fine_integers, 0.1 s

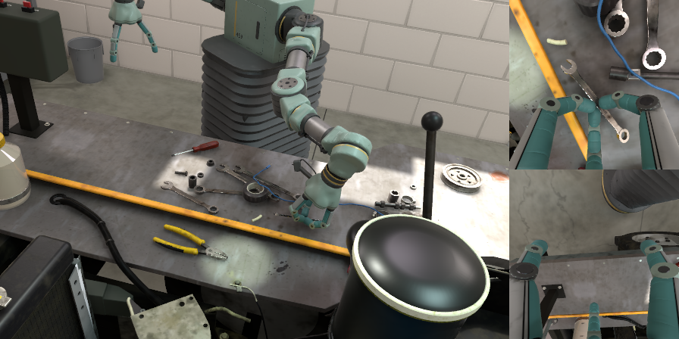R 507 -106 207, 0 0 -100, 0 100 0, 142, tips 0 -82 147, 71 41 147, -71 41 147. L 454 650 18, 19 -24 -95, -79 -62 0, 4, tips 0 16 133, 6 -4 132, -7 -4 132. Camera 1146 1161 796, -56 -57 -60, -75 65 9
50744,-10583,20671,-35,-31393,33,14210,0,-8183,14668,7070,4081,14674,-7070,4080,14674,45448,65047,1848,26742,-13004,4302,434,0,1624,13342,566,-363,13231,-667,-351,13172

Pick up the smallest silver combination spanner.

50737,-10579,20675,-38,-31392,32,14210,0,-8180,14669,7068,4079,14675,-7068,4079,14675,45483,65014,2618,26583,-13665,3956,0,0,1229,13089,194,-114,12966,-325,-240,12938
